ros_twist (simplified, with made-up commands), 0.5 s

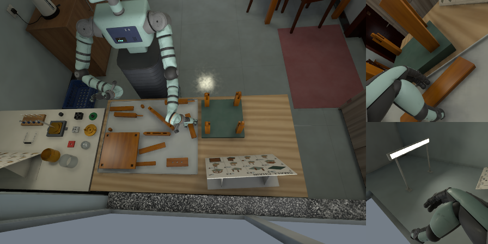R 499 -125 1112, 66 41 64, 26 -91 31, 48, tips 12 9 105, 17 69 106, 3 70 106. L 553 387 797, 0 0 -100, 28 -96 0, 54, tips 13 -6 105, 18 -73 106, 3 -73 105. Base. Camera 1012 494 2007, -37 -12 -92, -3 99 -12

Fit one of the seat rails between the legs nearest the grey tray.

right_twist: {linear: {x: -0.001, y: -0.001, z: 0.000}, angular: {x: 0.00, y: 0.00, z: 0.00}}
right_gripper: {position: 0.048}
right_thumb: {thumb_x: 0.000, thumb_y: 0.000, thumb_z: 0.000}
right_index: {index_x: 0.000, index_y: 0.000, index_z: 0.000}
right_middle: {middle_x: 0.000, middle_y: 0.000, middle_z: 0.000}
left_twist: {linear: {x: 0.000, y: 0.000, z: -0.005}, angular: {x: 0.00, y: 0.00, z: 0.00}}
left_gripper: {position: 0.045}
left_thumb: {thumb_x: 0.000, thumb_y: -0.010, thumb_z: 0.000}
left_index: {index_x: 0.000, index_y: 0.008, index_z: 0.000}
left_middle: {middle_x: 0.000, middle_y: 0.010, middle_z: -0.001}
cmd_vel: {linear: {x: 0.000, y: 0.000}, angular: {z: 0.000}}
